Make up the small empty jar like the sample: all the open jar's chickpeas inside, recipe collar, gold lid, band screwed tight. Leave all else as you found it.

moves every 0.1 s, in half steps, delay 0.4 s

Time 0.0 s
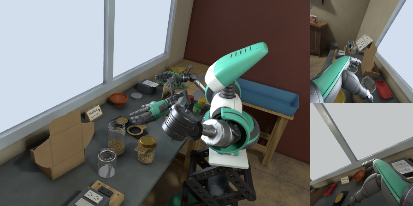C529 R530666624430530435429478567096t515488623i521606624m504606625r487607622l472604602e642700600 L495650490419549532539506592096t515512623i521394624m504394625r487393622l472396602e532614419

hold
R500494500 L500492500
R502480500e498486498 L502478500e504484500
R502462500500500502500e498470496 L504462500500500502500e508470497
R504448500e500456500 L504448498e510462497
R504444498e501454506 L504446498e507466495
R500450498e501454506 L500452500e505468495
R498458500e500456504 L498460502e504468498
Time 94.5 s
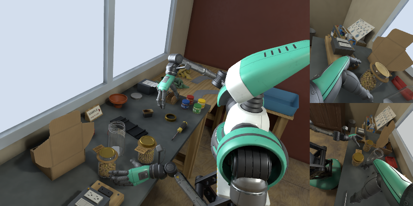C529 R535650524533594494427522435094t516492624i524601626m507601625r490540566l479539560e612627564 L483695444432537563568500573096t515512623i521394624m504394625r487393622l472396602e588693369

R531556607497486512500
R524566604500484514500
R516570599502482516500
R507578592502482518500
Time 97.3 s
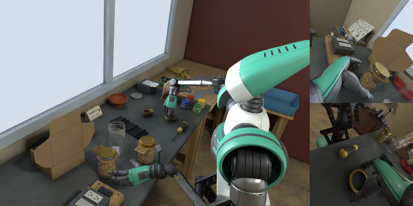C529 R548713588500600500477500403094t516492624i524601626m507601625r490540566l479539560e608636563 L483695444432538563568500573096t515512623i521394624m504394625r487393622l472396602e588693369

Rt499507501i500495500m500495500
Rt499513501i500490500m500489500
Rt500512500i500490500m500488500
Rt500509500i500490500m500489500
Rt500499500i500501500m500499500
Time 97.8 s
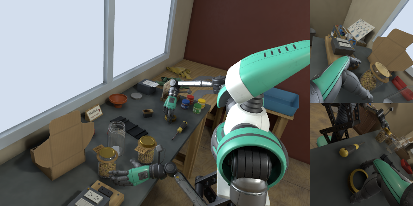C529 R548714588500600500477500403094t516492624i524601626m507601625r490540566l479539560e608637562 L483695444432538563568500573096t515512623i521394624m504394625r487393622l472396602e588693369

Rt500507501i499500500m500498500r500500499l500501498
Rt500516501i499497500m500495499r500500497l501500497
Rt500518500i499494500m500493499l501501497
Ri500492500m500491499r500500497l501501497
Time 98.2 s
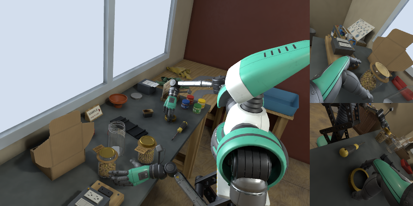C529 R548714588500600500477500403074t515501624i524590626m507590626r490540566l479539560e608637563 L483695444432537563568500573096t515512623i521394624m504394625r487393622l472396602e588693369

Ri500491500m500490499r500500497
Rr500500497l500500498
Rt501516500r500500497l500500498
hold
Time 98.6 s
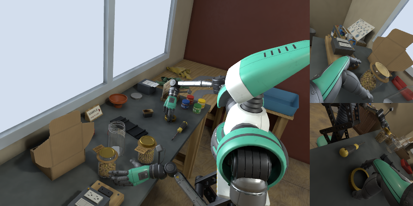C529 R548714588500600500477500403073t515504625i523591626m507592625r490540563l479540557e608637563 L483695444432538563568500573096t515512623i521394624m504394625r487393622l472396602e588693369

R500498500t501517500i499493501r500501497l500501498
R500492500
R500482500
R500470500r499501499l500501499
R500460500
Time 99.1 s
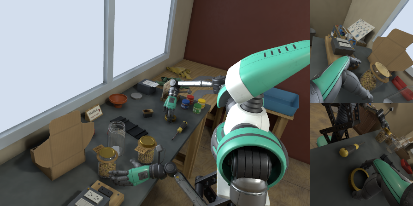C529 R548714588500600500477500403073t515503625i524590625m507591625r491540559l479540554e608637563 L483695444432538563568500573096t515512623i521394624m504394625r487393622l472396602e588693369

R500454500
R500460500m499491500r500502499l500500499
R502470500
R500482498
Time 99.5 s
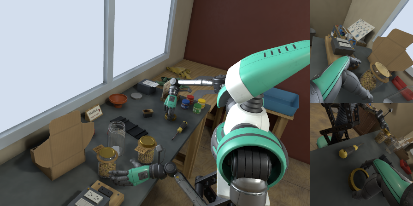C529 R548711588500600500477500403073t515503625i524590626m507591625r490541557l478541552e609635563 L483695444432538563568500573096t515512623i521394624m504394625r487393622l472396602e588693369

R500492500
hold
hold
hold
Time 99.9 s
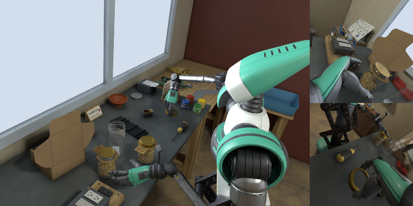C529 R548702588500600500477500403073t515503625i523590626m506591625r490543556l478542551e611631563 L483695444432537563568500573096t515512623i521394624m504394625r487393622l472396602e588693369

Lt500501500i500498500
Lt500507497i500492496m500495498r500498499
Lt498514492i500486492m500487492r500491495l499495497
Lt500519488i500481487m500484489r500485491l499491494
Lt500517488i500481486m500485489r500485489l498484486
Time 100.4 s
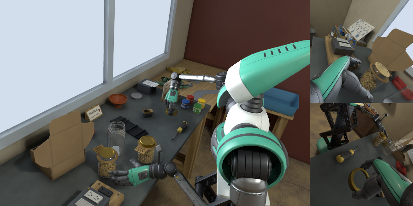C529 R548701588500600500477500403073t515503625i523590626m506591625r490543556l478542551e611631563 L483695444432538563568500573096t515512623i521394624m504394625r487393622l472396602e588693369

Lt500511491i500489490m500491493r500486488l498484485
Lt500505495i500494494m500492494r500491492
Lt500502497i500498497m500495496r500494495
Ll500497496
